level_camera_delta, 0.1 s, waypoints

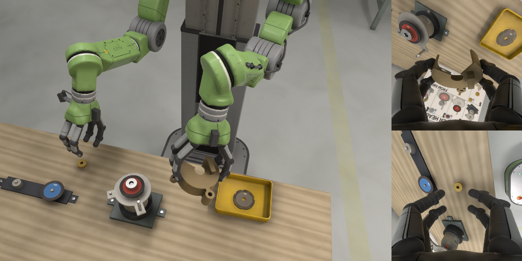R -294 776 557, -16 93 -33, 48 36 80, 44, tips 19 -30 146, 18 30 146, -18 31 146, -18 -30 146. L 28 657 404, -15 93 -34, 96 22 16, 80, tips 19 49 146, 18 -47 147, -18 -47 146, -18 49 147. Base. Camera 859, 3 78 62, 100 -3 0

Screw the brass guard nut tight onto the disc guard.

R493505506502489505501t500499499i500501500m500502500r500500500 L414499504499500498485t499468495i505550486m505550486r505447485 B500501500
